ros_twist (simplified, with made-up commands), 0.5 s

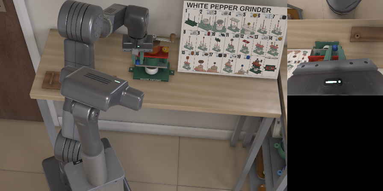R 350 -337 157, 1 0 -100, 41 91 0, 17. Base. Camera -630 86 1372, 54 -25 -80, -41 -91 1

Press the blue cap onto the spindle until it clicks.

twist: {linear: {x: 0.058, y: -0.112, z: 0.174}, angular: {x: 0.00, y: 0.00, z: 0.00}}
gripper: {position: 0.000}
cmd_vel: {linear: {x: 0.000, y: 0.000}, angular: {z: 0.000}}
